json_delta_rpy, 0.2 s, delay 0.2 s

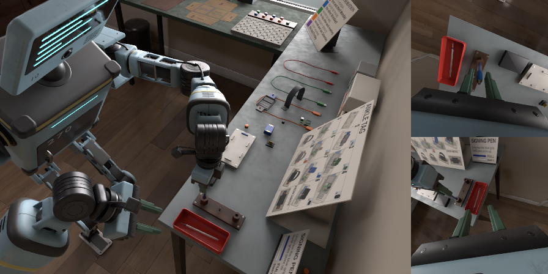R 577 -128 189, 49 45 -75, 56 -82 -12, 38. L 603 64 113, 0 -1 -100, -15 99 -1, 25. Camera 798 -313 806, -32 58 -75, 85 53 5

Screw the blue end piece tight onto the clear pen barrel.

{"left": {"position": {"x": -0.2, "y": 2.7, "z": 23.1}, "rotation": {"roll": -0.5, "pitch": -0.5, "yaw": -1.2}, "grip": 0.46}}
